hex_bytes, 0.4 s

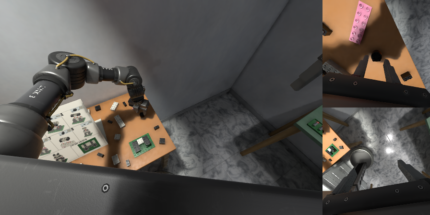R 381 217 213, 0 100 0, 100 0 8, 110. L -129 689 422, 0 100 0, 95 0 -32, 41. Camera 739, 0 83 55, 100 0 0

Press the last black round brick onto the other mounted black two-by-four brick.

80080080080080080000080E80D913809818800A1A
